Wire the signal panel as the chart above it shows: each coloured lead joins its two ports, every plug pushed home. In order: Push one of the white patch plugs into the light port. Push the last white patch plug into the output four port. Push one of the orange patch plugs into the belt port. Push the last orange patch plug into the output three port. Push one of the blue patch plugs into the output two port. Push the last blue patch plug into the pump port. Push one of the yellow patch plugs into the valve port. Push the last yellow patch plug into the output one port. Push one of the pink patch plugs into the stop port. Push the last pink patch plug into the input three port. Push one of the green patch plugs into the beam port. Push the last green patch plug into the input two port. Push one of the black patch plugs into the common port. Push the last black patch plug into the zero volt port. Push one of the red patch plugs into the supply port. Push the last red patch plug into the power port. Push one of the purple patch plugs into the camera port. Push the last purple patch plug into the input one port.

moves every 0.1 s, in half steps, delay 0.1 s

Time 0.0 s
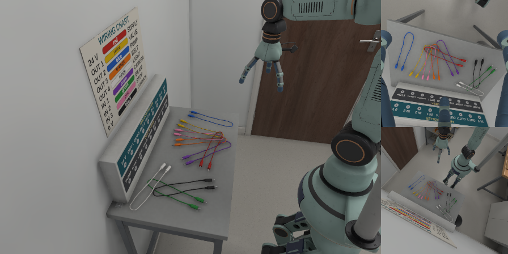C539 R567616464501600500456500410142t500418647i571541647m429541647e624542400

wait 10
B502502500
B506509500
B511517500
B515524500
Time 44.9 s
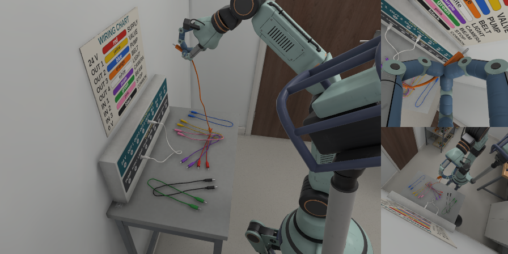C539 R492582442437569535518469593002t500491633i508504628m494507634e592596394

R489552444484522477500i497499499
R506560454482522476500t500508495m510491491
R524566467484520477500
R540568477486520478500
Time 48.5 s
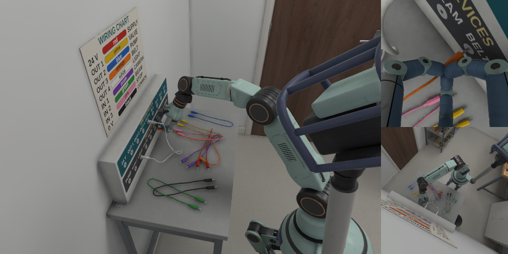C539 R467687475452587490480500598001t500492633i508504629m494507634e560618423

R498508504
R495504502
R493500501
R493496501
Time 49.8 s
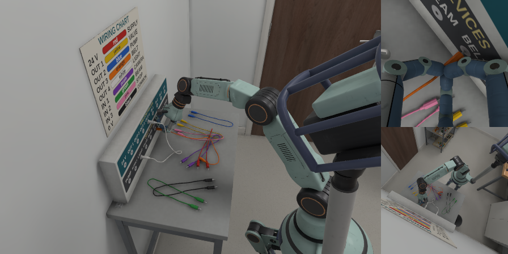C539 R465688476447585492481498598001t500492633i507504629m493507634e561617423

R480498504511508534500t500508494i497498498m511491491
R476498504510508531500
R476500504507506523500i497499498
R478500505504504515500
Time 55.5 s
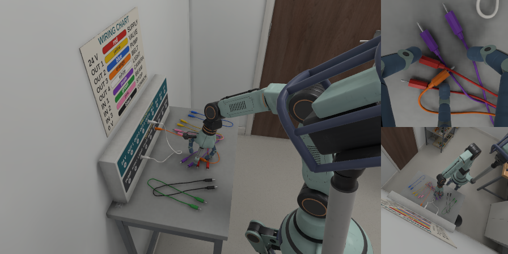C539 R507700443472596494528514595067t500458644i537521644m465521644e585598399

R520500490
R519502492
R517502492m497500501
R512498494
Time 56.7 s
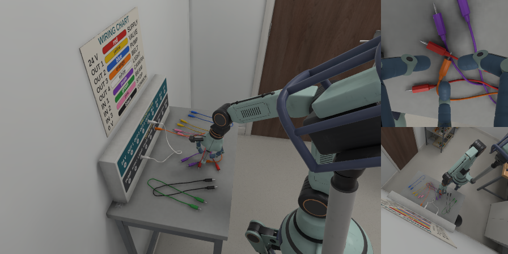C539 R513696439473596512533497594035t500473633i521512633m479512633e596595392

R506498492523506498500t500506500i496498500m504498500
R505498494522506500500t500506500
R503498495513504500500t500505500m502499500
Rt500499500
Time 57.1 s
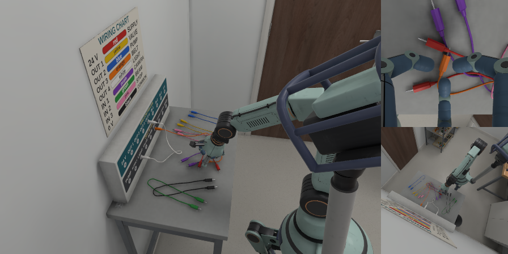C539 R514696438475592529537481591025t500478633i517510633m483510633e600594391

Rt500501499i496498498m504498498
Rt500500499i499500500m500499500
R501502503500498500500t500503499i497498499m503498499
R506508507500484500500t500500501i501501501m499500501
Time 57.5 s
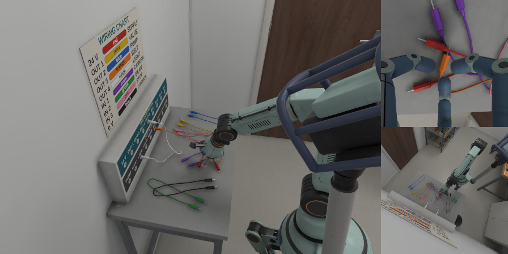C539 R514695438475592530537481591021t500479632i515509632m485509632e600594391

R510514511500468500500t500502501i502501501m499501501
R508512511500460500500i502501501
R506510507500456500500t500501500
R504510506500454500500
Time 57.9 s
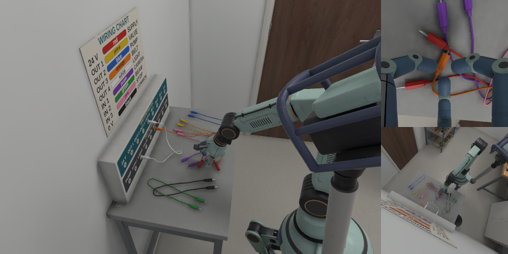C539 R516698440469592523514481597021t500481633i516509633m484509633e600594390

R504508506502454501500
R502508505502454501500
R500510504500458500500
R495518506500472500500
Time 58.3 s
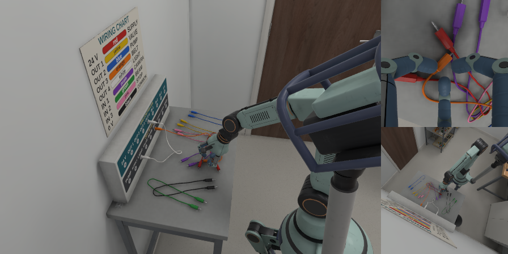C539 R516700441462592511481481596021t500481633i516509633m484509633e597595390

R493526506500484500500
R495522502
R500514500
R507506499
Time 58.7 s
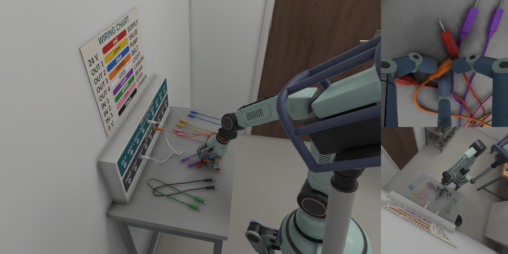C539 R515704441462592507471481594021t500481633i516509632m484509633e594595393

R512504497
R515504496
R515504496
R510510498m499499500
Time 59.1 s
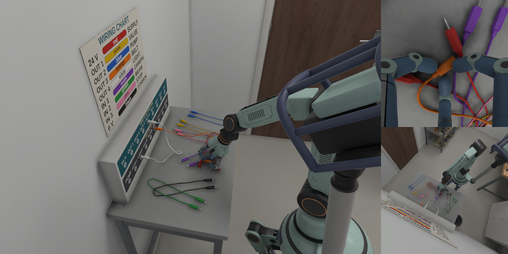C539 R517704441461592507471480594022t500481633i518510633m484510633e595595391

R502514501t500505500i495497500m504497500
R500514500i495498500
R500514500
R501516498499500497500t500504500m504497500
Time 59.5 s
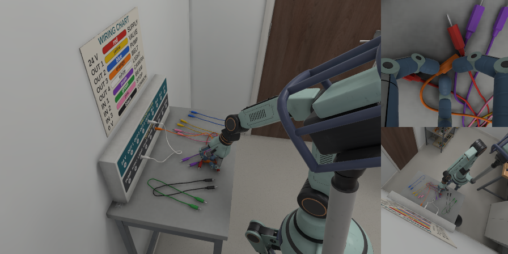C539 R518705441461592507471480594017t500485633i518509632m487508633e595595392

Rt500499500m504497500
Ri496498501m504496500
R500514500i500500501m504496500
R501512498t500501500i499500501m501498499
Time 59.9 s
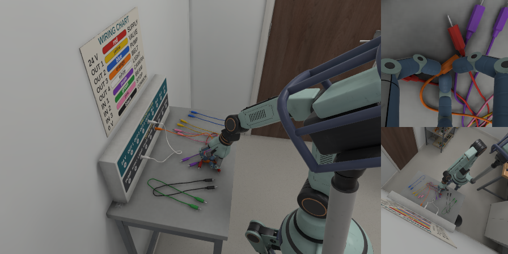C539 R518705441461592508471480594014t500485632i518509631m491506633e595595392

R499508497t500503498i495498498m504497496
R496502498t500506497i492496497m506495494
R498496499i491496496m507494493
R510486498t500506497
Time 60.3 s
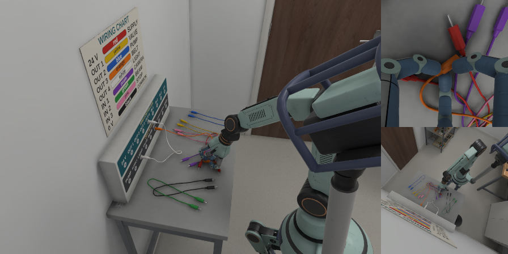C539 R517705441462592507471481594011t500486632i514508629m492506632e595595392

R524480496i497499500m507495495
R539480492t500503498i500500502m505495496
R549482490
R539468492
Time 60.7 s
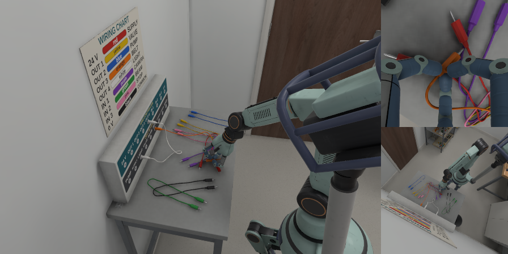C539 R524701440462592507471481594006t500488631i511506629m493505632e602594386

R522456495t500504499i498499500m505495496
R509468500t500505498i498499499m506495495
Rt500504498m505495496
Rt500504498
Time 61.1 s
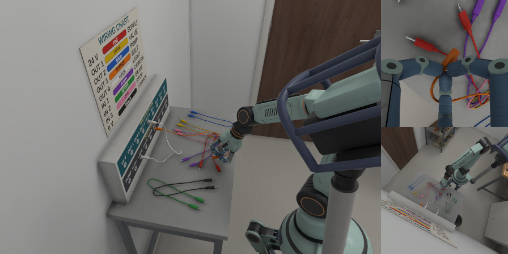C539 R528694439462592507471481594005t500489631i511506629m494506632e606594381

Ri499500500m505495496
hold
Rt500503499i501500502m504495497
Rt500504499i500500501m505495496
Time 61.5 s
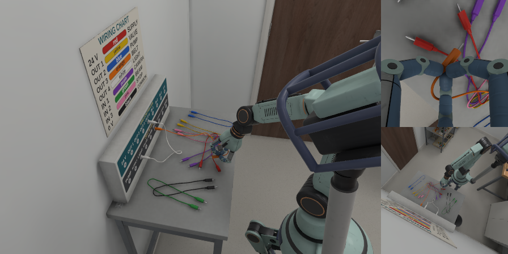C539 R528694439462592507471481594004t500489632i509506629m494506632e606594381

Rt500504498m506494495
Rt500505498i499499500
R494502493500498500500
R476510471500488500500
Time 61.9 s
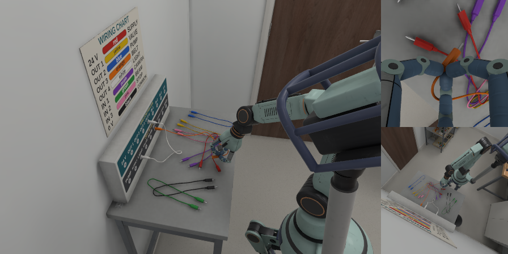C539 R528694439462592507471481594003t500490632i509505629m494506633e606594381

R460520453500478500500t500503498i501500501m505494496
R454534447500476500500
R459542452500480500500t500504497i499500500m506494495
R475538468499486502500t500505497m507493494
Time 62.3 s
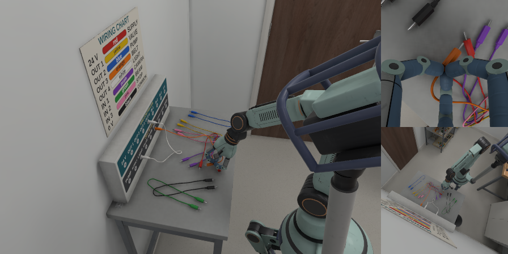C539 R520700429462592502457481588003t500490633i509505630m495506633e603594387

R491526487499492502500m506493494
Rt500501498i501501500m501496496
Rt500494500i505503503m493501498
Rt500491501i508505504m489503499
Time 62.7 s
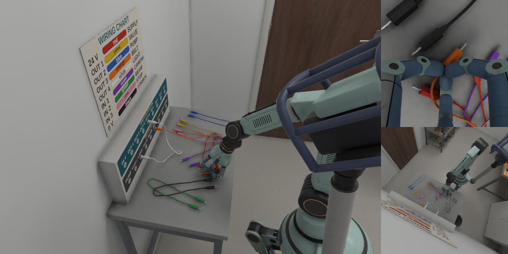C539 R518704426461592500453481586003t500490632i509505629m494506633e601594389

Rt500492501i508505504m490504500
hold
Rm496502501
Ri501500500
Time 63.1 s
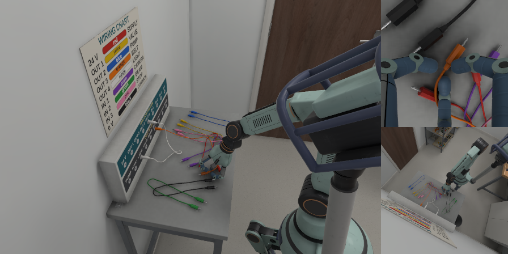C539 R518704426461592500453481586022t500481633i517510633m484509632e601594389

Ri499500500
Ri499500500
R500498500
R501494498
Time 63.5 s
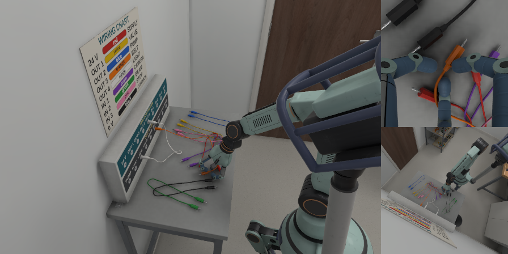C539 R518704426461592500453481586023t500481633i516510633m483510633e601594389

R504486500m500499500
R511470501m501499500
R518458500
R522452500m501500500
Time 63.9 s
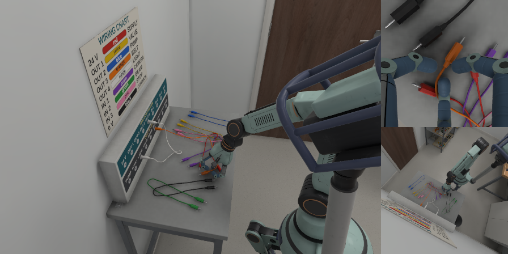C539 R519699426461592500453481586022t500481633i516510633m483509633e605594386

R522454500
R520460500
R513470500
R506482501
